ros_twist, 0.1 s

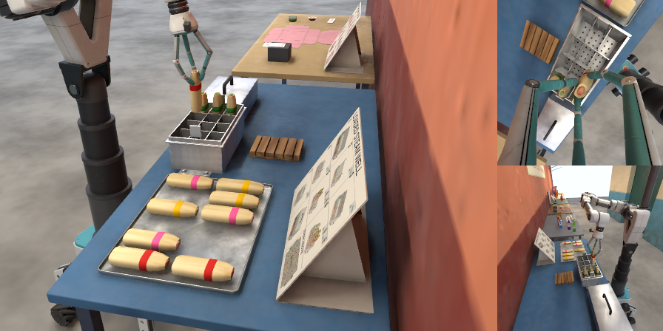R 336 127 240, 19 5 -98, -95 -25 -19, 31, tips 0 -11 195, 25 8 199, -26 8 199. Base. Camera 1107 -1009 689, -41 77 -49, 89 46 -1

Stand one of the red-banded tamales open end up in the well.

twist: {linear: {x: -0.018, y: 0.028, z: -0.024}, angular: {x: 0.00, y: 0.00, z: 0.00}}
gripper: {position: 0.016}
thumb: {thumb_x: 0.000, thumb_y: 0.000, thumb_z: 0.000}
index: {index_x: 0.000, index_y: 0.000, index_z: 0.000}
middle: {middle_x: 0.000, middle_y: 0.000, middle_z: 0.000}
cmd_vel: {linear: {x: 0.000, y: 0.000}, angular: {z: 0.00}}
